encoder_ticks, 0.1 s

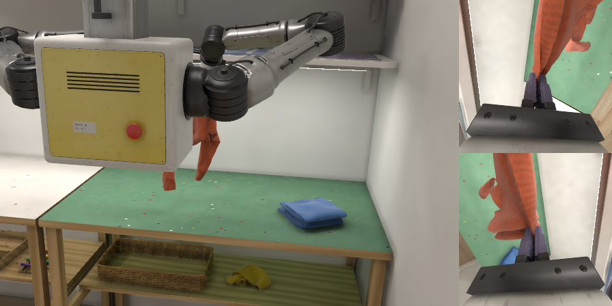R joints 117 42 -104 128 68 -64 -1, 492 -101 1250, 62 26 -74, 77 0 64, 4. L joints 101 46 -85 128 66 -75 -9, 493 119 1250, 62 -26 -74, -76 0 -65, 4. Torso joints 506. Base. Camera -984 -388 1456, 95 13 -29, 14 -99 3
3380,2526,866,3501,2827,1325,2039,4,3193,2571,1084,3508,2803,1194,1946,4,506,0,0,2048

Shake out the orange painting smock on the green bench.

3388,2532,872,3526,2830,1313,2054,2,3198,2575,1088,3533,2805,1182,1965,0,506,0,0,2048
